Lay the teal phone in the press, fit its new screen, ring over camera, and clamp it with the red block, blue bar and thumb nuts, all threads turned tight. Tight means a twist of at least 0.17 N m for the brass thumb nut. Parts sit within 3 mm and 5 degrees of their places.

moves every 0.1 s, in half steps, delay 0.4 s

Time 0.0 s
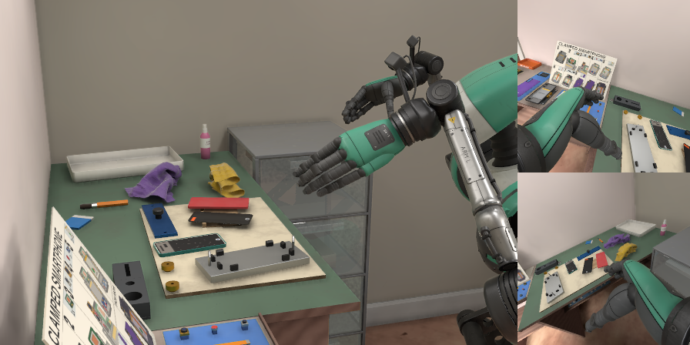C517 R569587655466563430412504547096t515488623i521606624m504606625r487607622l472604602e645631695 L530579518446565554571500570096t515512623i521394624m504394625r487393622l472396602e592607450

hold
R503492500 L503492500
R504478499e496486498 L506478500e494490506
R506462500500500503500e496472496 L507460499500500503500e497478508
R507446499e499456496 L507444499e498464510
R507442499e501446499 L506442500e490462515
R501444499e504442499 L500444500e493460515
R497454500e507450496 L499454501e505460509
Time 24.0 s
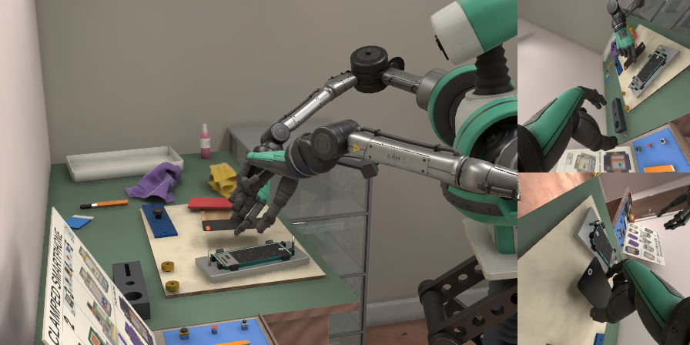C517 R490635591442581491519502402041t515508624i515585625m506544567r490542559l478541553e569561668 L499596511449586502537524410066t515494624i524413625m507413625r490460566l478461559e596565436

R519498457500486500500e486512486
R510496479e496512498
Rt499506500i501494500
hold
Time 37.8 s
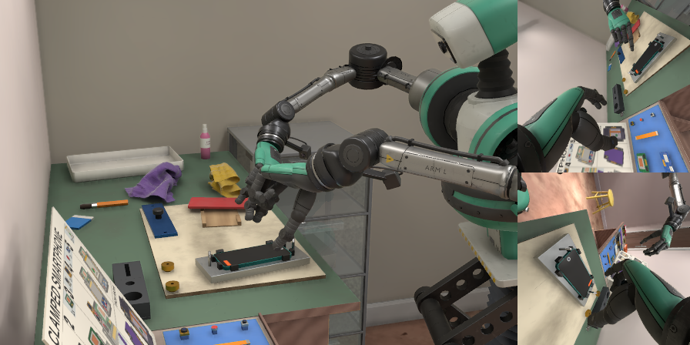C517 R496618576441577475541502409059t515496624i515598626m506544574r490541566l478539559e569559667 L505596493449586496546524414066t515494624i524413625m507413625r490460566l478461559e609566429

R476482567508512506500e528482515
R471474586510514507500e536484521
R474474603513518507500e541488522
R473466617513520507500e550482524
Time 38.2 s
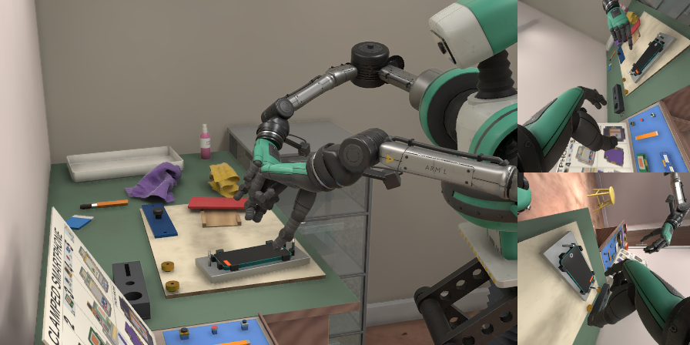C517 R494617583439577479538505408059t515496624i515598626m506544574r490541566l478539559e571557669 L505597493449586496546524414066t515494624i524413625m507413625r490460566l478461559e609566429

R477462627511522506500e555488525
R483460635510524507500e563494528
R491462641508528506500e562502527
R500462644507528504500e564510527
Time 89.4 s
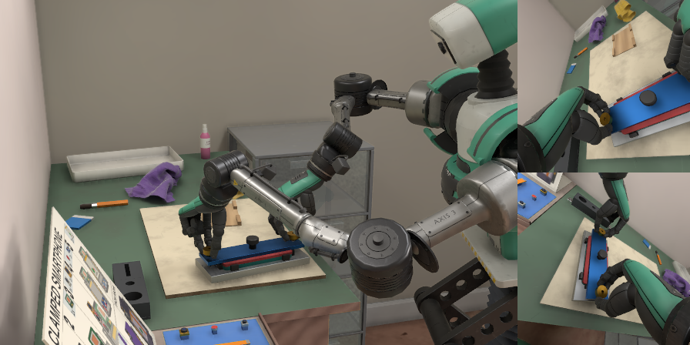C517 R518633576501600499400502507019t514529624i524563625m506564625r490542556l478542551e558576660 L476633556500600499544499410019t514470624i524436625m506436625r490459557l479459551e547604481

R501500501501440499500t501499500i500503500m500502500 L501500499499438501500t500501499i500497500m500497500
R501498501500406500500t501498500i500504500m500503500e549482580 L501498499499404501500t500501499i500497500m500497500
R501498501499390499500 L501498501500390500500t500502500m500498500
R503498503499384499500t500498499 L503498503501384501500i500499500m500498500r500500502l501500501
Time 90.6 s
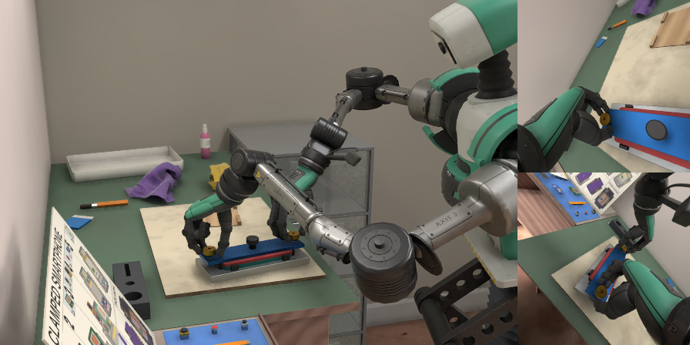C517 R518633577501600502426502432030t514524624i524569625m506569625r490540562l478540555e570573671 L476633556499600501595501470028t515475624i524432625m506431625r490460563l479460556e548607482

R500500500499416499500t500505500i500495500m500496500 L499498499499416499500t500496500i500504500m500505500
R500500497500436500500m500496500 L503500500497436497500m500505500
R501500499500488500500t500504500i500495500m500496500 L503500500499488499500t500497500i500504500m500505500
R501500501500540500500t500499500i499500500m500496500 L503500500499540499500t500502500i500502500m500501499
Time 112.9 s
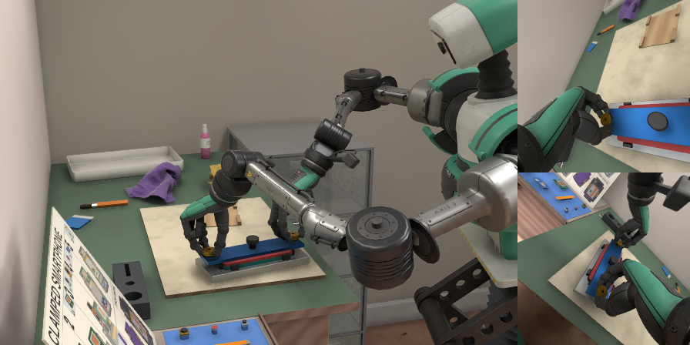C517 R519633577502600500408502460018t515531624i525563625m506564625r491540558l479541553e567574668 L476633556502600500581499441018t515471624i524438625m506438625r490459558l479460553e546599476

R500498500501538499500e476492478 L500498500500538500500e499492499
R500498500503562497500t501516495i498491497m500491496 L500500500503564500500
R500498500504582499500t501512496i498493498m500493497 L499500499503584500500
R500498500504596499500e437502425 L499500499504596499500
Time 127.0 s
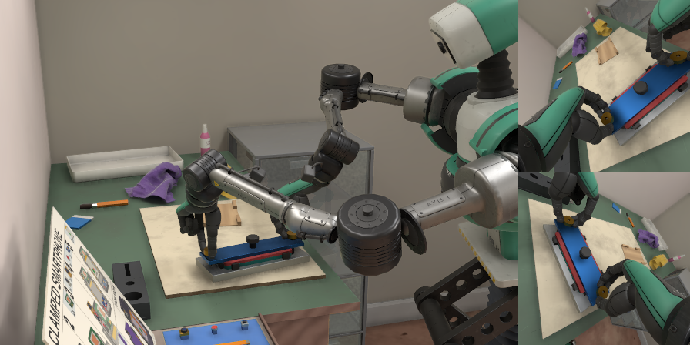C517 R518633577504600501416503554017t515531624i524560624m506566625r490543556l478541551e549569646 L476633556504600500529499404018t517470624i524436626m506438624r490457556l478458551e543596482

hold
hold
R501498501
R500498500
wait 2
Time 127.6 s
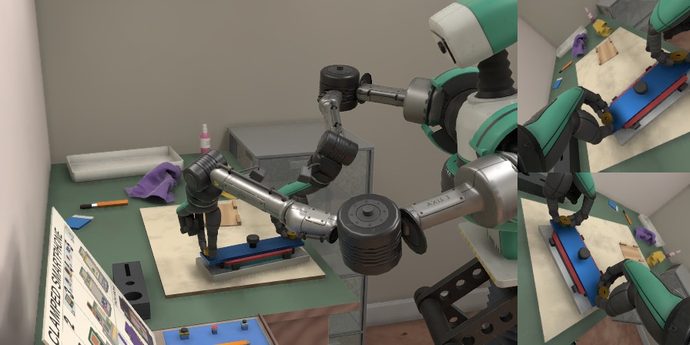C517 R518633577505600501417503555016t515531624i524560624m506566625r490543556l478541551e549569646 L476633556504600500529499404018t517470624i524436626m506438624r490457556l478458551e543596482

hold
R501498501500500500500t506518494i499496499 Lt494483494m500506498
R503498503500496500500t503509498i499498499m500494498 L500498497500498500500t496492497i499506498m500503499
R503498503500494500500t500499500i500500499m500500501 L500498497500494500500t499500500i500499500m500499500
R503498503500490500500i500501500m500501500 L501498499500490500500t499501500
R504496502499488499500t501499499i500501500m500501499 L501496499500488500500t499502500i500499500m500498500
R504490502t501499500i500502500m500502499 L501490499499490499500t499502500i500499500m500498500
R503482500500496500500t501497500i500503500m500503500 L501482499t499503500i500498500m500497500
R503476500t500490501i500511501m500509500r500498504l500499503 L501474501t499509500i499492499m500491500r500500503l500501501
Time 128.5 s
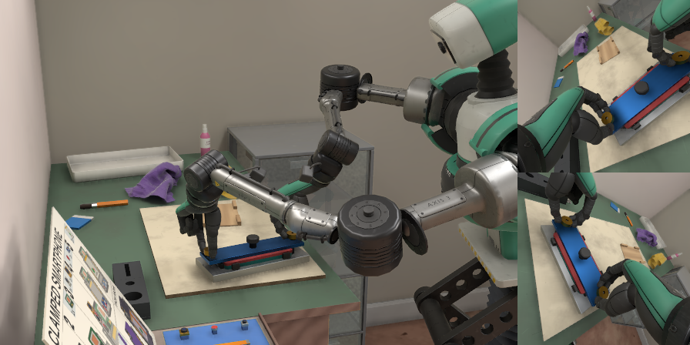C517 R518633577504600501414503552020t515529624i524561624m506567626r490543556l478541551e550569647 L475633556504600500532499405021t518471624i524433626m506437625r490457556l478458551e544596481

R503472500499500501500t500487500i500516501m500512500r500499503 L501470499501500501500t499513500i499487499m500487500r500500504l501503503
R510458507494500506500m500508500r500497504l501497504 L503456489507500502500t499510500i499490499m500489500r500502507l500501504
R518442516490500513500r500499505l501499505 L505442476515500505500t499506500i500495500r500502504l501501503
R531430526483500519500t500497500e545474559 L509432461525500506500r500500503l500500502
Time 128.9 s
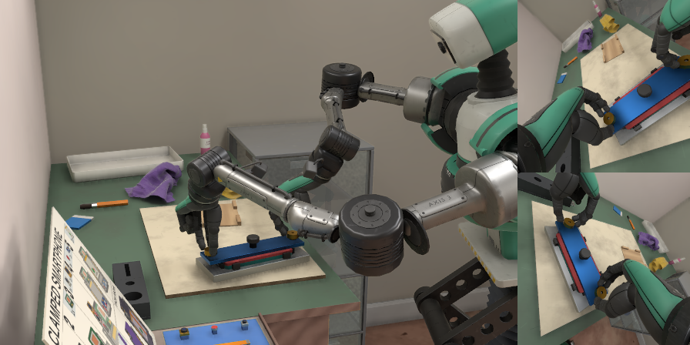C517 R518630578505600501412503548028t516525624i524566624m506572625r490542557l478541552e551567648 L476630556504600500537499407029t517475624i524430626m506432625r490457557l478458551e544595481

R538434531480500522500r500501503 L512434452531500506500r500500502l501502503
R529456522485500517500r500500502l500500502 L509456463523500503500i500501500l501502503
Rr500500502 Lm500499500r500500502l501501503
R500498500 Lr500501501
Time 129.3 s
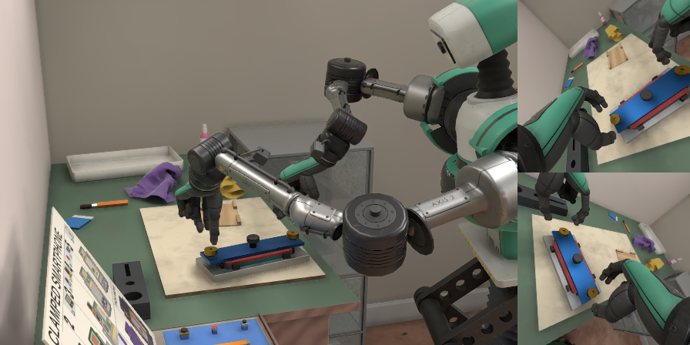C517 R520622580499600496412501548049t515515624i524579625m506580625r490540563l479539557e554565652 L476621553502600507536506407049t515485624i524420625m506422625r490459562l478460555e545594477

Lr500501501
Ll500499501
hold
Lr500500501
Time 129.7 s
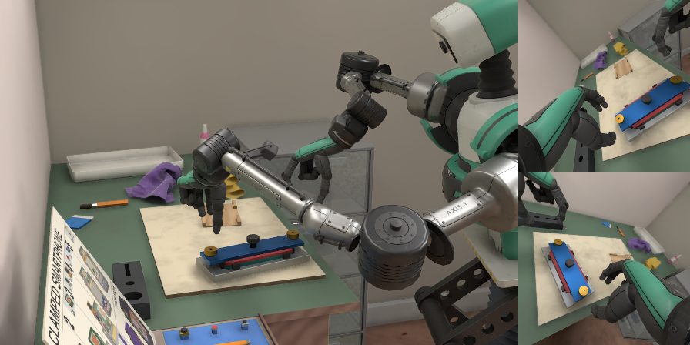C517 R525614583489599488413496548050t515514624i524579625m506580625r490540566l479539560e561563661 L477614548499598520536519409050t515486624i524421625m506421625r490459565l479462558e549595469

L501498501
hold
hold
hold
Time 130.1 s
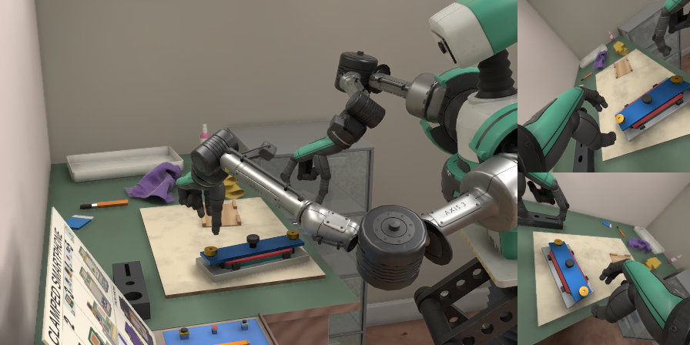C517 R525614583489599488413496548050t515514624i524579625m506580625r490541566l479539560e561563661 L477614548500598520536518409050t515486624i524421625m506421625r490460566l479461559e549595469

R500500500 L501502499
R500502500e503496500 Le503492497
Re504492502 L500502500e506486500
R500500500e506484500 Le508480503
Re507480499 Le511480506
Re507476499 Le513476507
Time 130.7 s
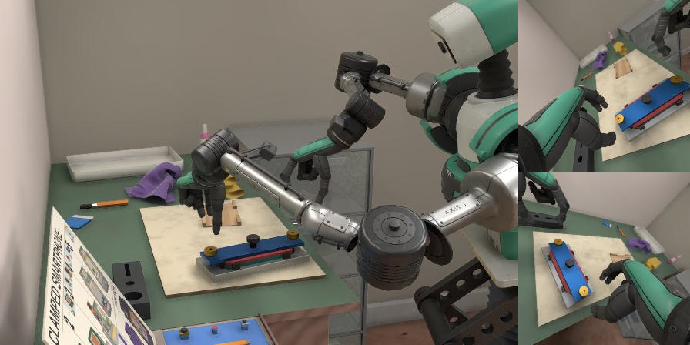C517 R525614583489599488412496548050t515514624i524579625m506580625r490541566l479539560e561562661 L478614548500598520536518409050t515486624i524421625m506421625r490460566l479461559e549595469

Re509474497 L500502500e514472509
Re509472495 Le514470509
R501502501e507470496 L501502499e514468509
R503502500e507470496 Le515470510
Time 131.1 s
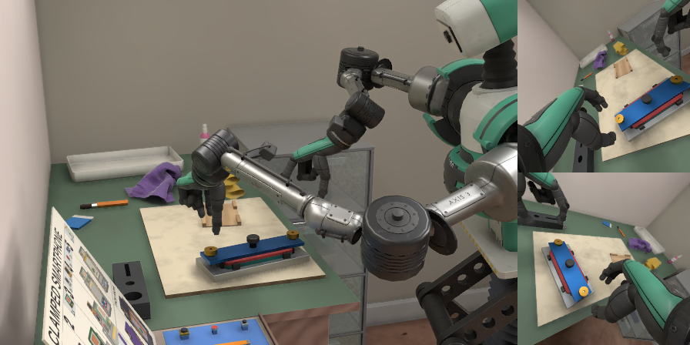C517 R524614583489599488412496548050t515514624i524579625m506580625r490541566l479539560e562559661 L477614548500598520536519409050t515486624i524421625m506421625r490460566l479461559e551591470

Re506470494 Le514468512
Re506470494 L500500500e511468512
R501500501e504474496 Le510472510
R500498500e504478496 L501500501e508478509
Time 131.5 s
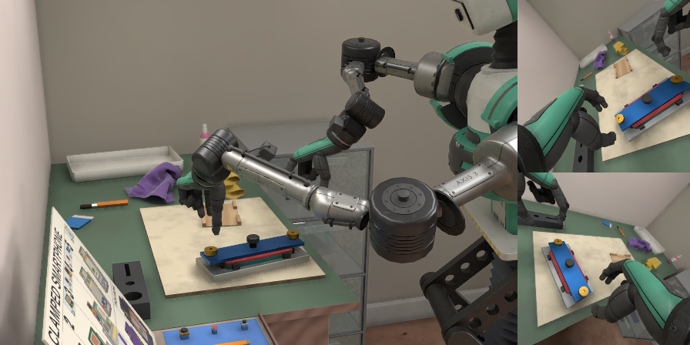C517 R524614583489599488413496548050t515514624i524579625m506580625r490541566l479539560e563554660 L477614548500598520536518409050t515486624i524421625m506421625r490460566l479461559e553586471

Re503482497 L501498501e507482507
Re503486497 L500496500e506484506
Le503490503
hold
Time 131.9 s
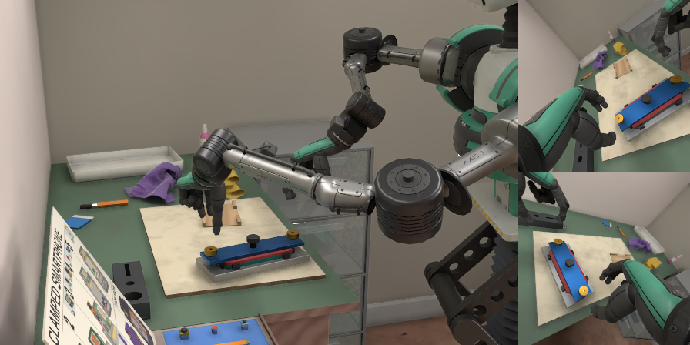C517 R525614583489599488413496548050t515514624i524579625m506580625r490541566l479539560e565547658 L478614548500598520536518409050t515486624i524421625m506421625r490460566l479461559e556578474

hold
R500496500
hold
hold
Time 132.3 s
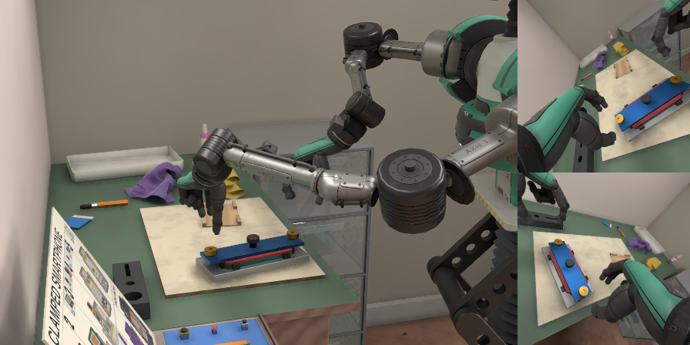C517 R525615583489599488413496548050t515514624i524579625m506580625r490541566l479539560e565545658 L478614548500598520536518409050t515486624i524421625m506421625r490460566l479461559e556576475

R518480516488500511500 L506480478514500503500
R532466528481500521500 L509466458528500506500
R535466528481500521500 L510466455528500506500
R524478516488500514500 L508476473520500503500
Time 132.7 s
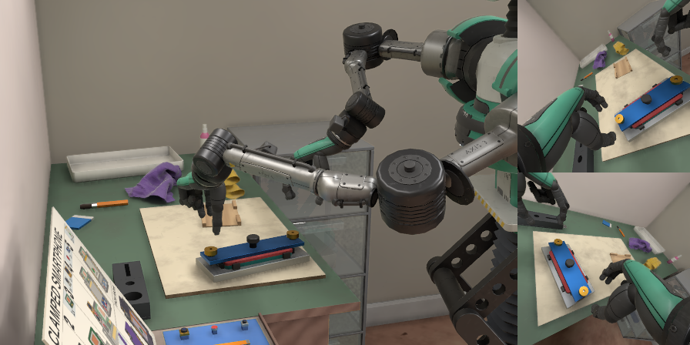C517 R525614583489599488413496548050t515514624i524579625m506580625r490541566l479539560e565545658 L477614548500598520536518409050t515486624i524421625m506421625r490460566l479461559e556576475

R510490507 L502488487
R500498503499500501500
hold
hold
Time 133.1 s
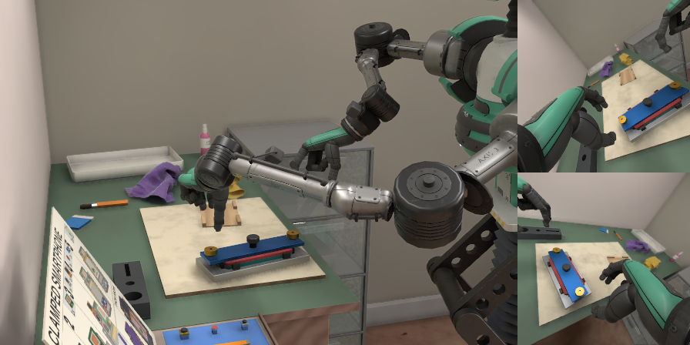C517 R530608587477595478413491549050t515514624i524579625m506580625r490541566l479539560e574546668 L479608542496593535535534413050t515486624i524421625m506421625r490460566l479461559e561580468

hold
hold
hold
R500498500
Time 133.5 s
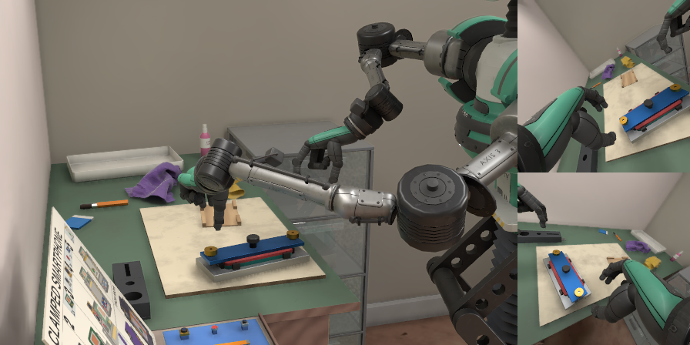C517 R530608588476594477413490549050t515514624i524579625m506580625r490541566l479539560e575546669 L479608541496593536535535413050t515486624i524421625m506421625r490460566l479461559e562580467

hold
hold
hold
hold
hold
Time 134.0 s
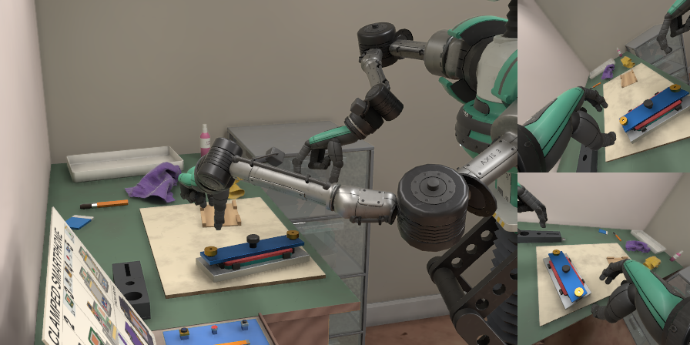C517 R530608588476594477413490549050t515514624i524579625m506580625r490541566l479539560e575546669 L479608541496593536535535413050t515486624i524421625m506421625r490460566l479461559e562580467

hold
hold
hold
hold
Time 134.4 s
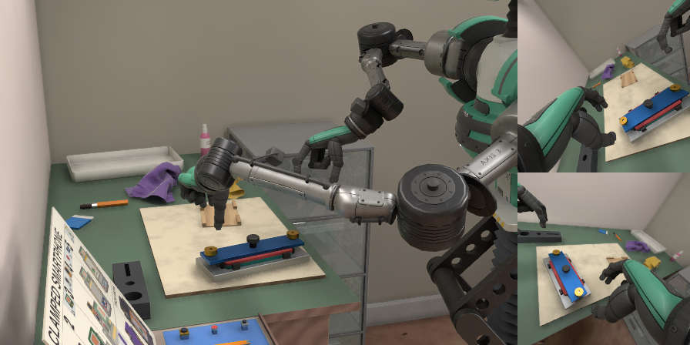C517 R530608588476594477413490549050t515514624i524579625m506580625r490541566l479539560e575546669 L479608541496593536535535413050t515486624i524421625m506421625r490460566l479461559e562580467

hold
hold
hold
hold
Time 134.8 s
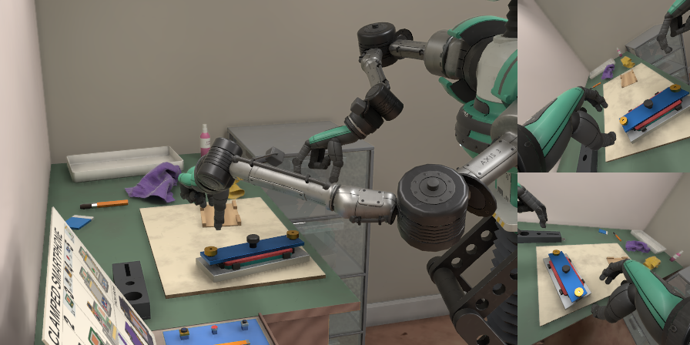C517 R530608588476594477413490549050t515514624i524579625m506580625r490541566l479539560e575546669 L479608541496593536535535413050t515486624i524421625m506421625r490460566l479461559e562580467

done
